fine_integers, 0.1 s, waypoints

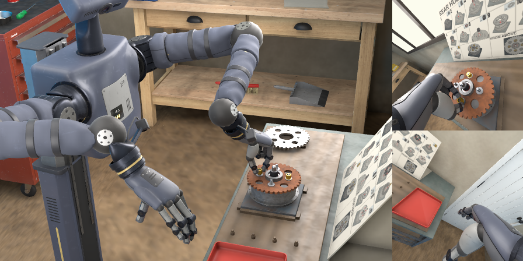R 468 -396 1106, 0 0 -100, 100 0 0, 96, tips 15 -12 123, 21 106 124, 4 106 125, -13 107 122, -28 104 102. L 508 74 969, 1 -1 -100, -60 -80 0, 2, tips 14 -35 124, 16 -58 125, 7 -45 63, -10 -43 56, -22 -42 51. Base. Camera 939 -1207 1826, -38 79 -48, 91 42 -4
46833,-39622,110559,-22204,-22220,5,9600,1493,-1203,12306,2112,10564,12424,394,10632,12533,-1255,10668,12163,-2816,10435,10223,50770,7433,96947,29765,-9951,159,178,1424,-3482,12359,1593,-5775,12460,677,-4545,6302,-992,-4302,5569,-2185,-4187,5057,0,0,0

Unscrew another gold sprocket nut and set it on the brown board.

46819,-39644,110540,-22197,-22208,-2,9600,1492,-1200,12307,2112,10562,12425,393,10631,12533,-1256,10666,12164,-2816,10434,10224,50689,7423,96995,31488,406,-5,0,1654,-4812,11910,1776,-4587,12041,673,-4544,6288,-1004,-4327,5557,-2077,-4009,5194,-18,-8,7
